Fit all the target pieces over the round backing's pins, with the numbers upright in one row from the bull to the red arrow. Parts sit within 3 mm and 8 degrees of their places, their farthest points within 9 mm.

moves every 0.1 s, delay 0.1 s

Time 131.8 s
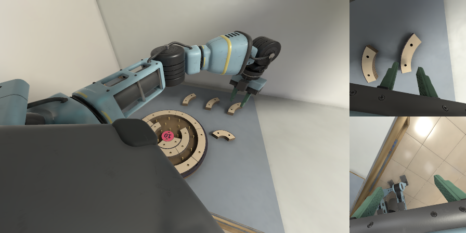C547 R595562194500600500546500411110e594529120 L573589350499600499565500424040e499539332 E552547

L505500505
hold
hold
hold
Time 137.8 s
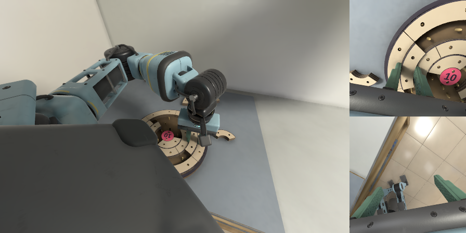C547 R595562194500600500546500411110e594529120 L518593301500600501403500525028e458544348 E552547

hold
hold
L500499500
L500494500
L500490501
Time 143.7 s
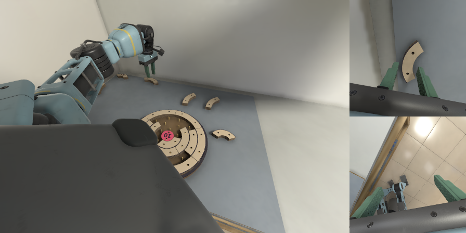C547 R595562194500600500546500411110e594529120 L464592418500600500448500415040e433542347 E552547

L501519500
L500514500
L500507500
hold
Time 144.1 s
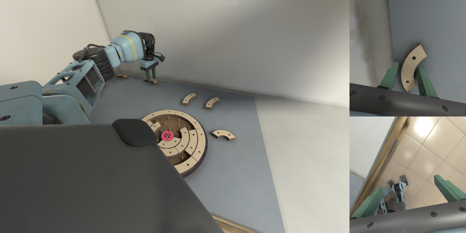C547 R595562194500600500546500411110e594529120 L464599418500600500448500415040e433545347 E552547

hold
L500500500500500500486
hold
hold
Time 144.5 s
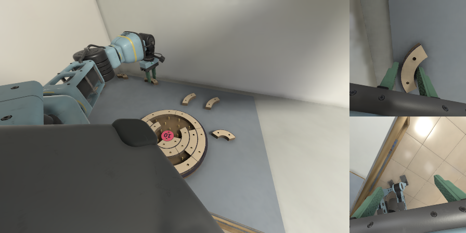C547 R595562194500600500546500411110e594529120 L464600418500600500448500415032e433545347 E552547

hold
L500499500
L500492500
L500484500
L500474500
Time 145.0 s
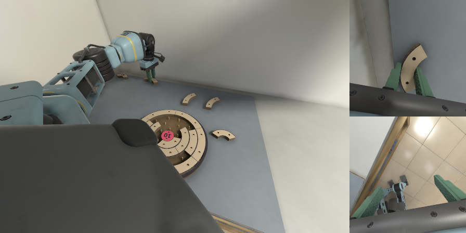C547 R595562194500600500546500411110e594529120 L464599418500600500448500415028e433545347 E552547

L500469498
L503478492500499500500
L506491483500498500500
L511498471500497500500
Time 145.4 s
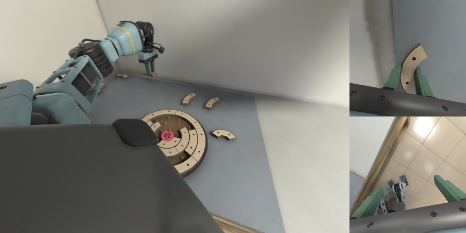C547 R595562194500600500546500411110e594529120 L465588416500600500449500414028e432541347 E552547

L514500459500497500500
L517500451499496500500
L519500448499495499500
L520500448499495499500
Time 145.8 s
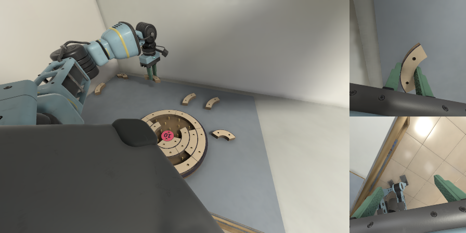C547 R595562194500600500546500411110e594529120 L470587400499600501453500412028e419542343 E552547

L519500448499496500500
L519501447499496500500
L519501448499495500500
L520500448499495499500
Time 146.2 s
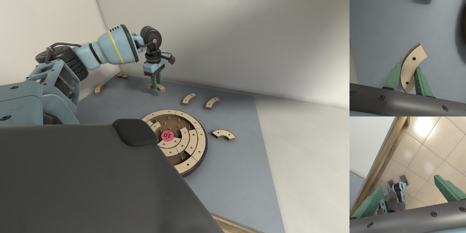C547 R595562194500600500546500411110e594529120 L478587377500600501459501409028e412542340 E552547

L520500448499495499500e500497501
L519500448499495500500e505497503
L520500448499496500500e509497506
L520502447499496500500
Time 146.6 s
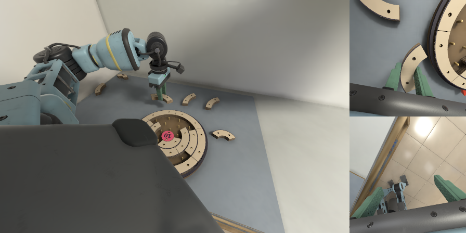C547 R595562194500600500546500411110e594529120 L487588355500600501466501406028e412542340 E552547

L520501448499495500500
L518503451499495500500
L516505456499496500500
L511504469
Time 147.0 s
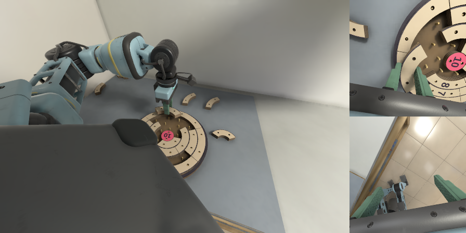C547 R595562194500600500546500411110e594529120 L495588333500600501472501404028e420541343 E552547

L506502484
L503501494499499499500
hold
L500500500500500500500
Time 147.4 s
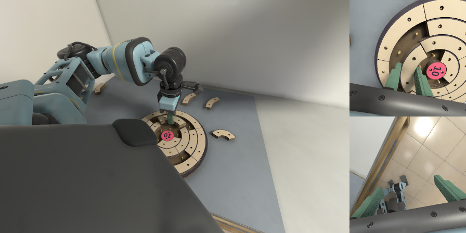C547 R595562194500600500546500411110e594529120 L498589324500600500475500403028e425542345 E552547

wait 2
L500501499
L500503498
L500505499
L500507500
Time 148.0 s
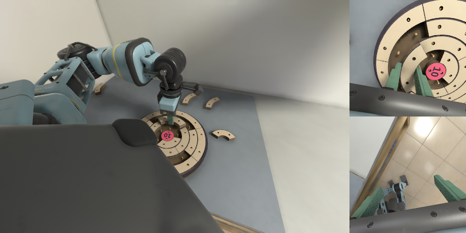C547 R595562194500600500546500411110e594529120 L498590323500600500475500403028e425542345 E552547

L500508500
L500509500
L500510500
L500511500
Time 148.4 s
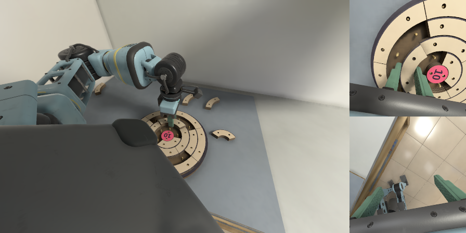C547 R595562194500600500546500411110e594529120 L498593323500600500475500403028e425543345 E552547

L500511500
L500509500
L500508500
hold
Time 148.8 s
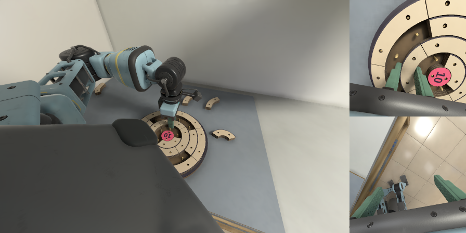C547 R595562194500600500546500411110e594529120 L498595323500600500475500403028e425544345 E552547

hold
L500504500
L500500500500500500504
L500499500
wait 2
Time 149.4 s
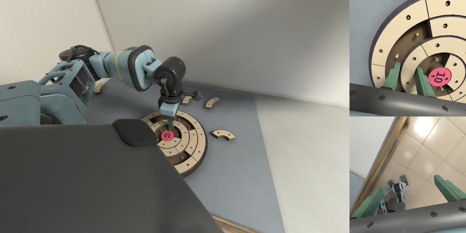C547 R595562194499600500546500411110e594529120 L498595323500600500475500403032e425544345 E552547

L500498499
L500492499
L500486500
L502484501500498500500
L506486505500496500507
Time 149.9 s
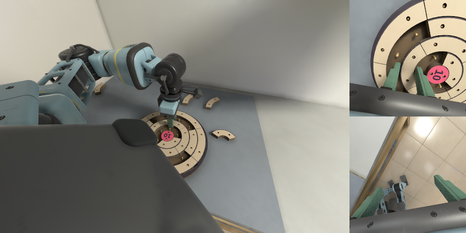C547 R595562194500600500546500411110e594529120 L498592323500600500475500403032e425543345 E552547

L518492514499489500500e516495504
L530497524499482500500e525496506
L539499530500477500500e532499507
L542500533501475500500e537500506
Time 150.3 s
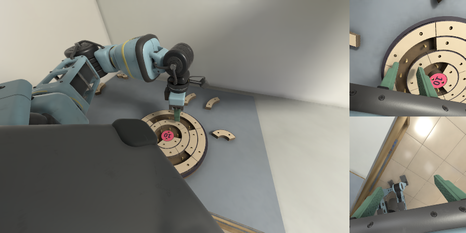C547 R595562194500600500546500411110e594529120 L506588329500600499491499400039e432541347 E552547

L543500534500474500500e539498504
L544500535500474500500
L544501535501474499500
L543502534501474499500
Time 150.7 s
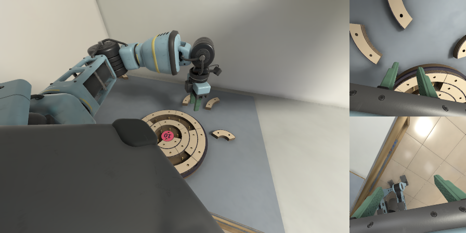C547 R595562194500600500546500411110e594529120 L524588344499600499529499404039e449541349 E552547

L543501534501474500500
L540501532500475500500
L530501524501481499500
L519501515501489499500
